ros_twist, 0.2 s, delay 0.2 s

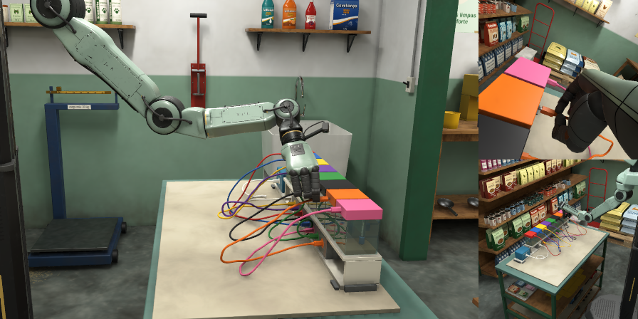R 658 -427 193, 17 -17 -97, -41 -91 9, 0, tips 18 46 129, 25 64 132, 8 52 85, -14 49 76. Base. Camera 31 -1440 595, 37 90 -24, 93 -37 2

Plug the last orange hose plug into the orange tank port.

twist: {linear: {x: 0.003, y: 0.001, z: -0.001}, angular: {x: -0.08, y: -0.34, z: 0.22}}
gripper: {position: 0.000}
thumb: {thumb_x: -0.003, thumb_y: 0.005, thumb_z: -0.005}
index: {index_x: 0.000, index_y: -0.014, index_z: -0.004}
middle: {middle_x: 0.000, middle_y: 0.000, middle_z: 0.000}
ring: {ring_x: 0.000, ring_y: 0.000, ring_z: 0.000}
cmd_vel: {linear: {x: 0.000, y: 0.000}, angular: {z: 0.00}}
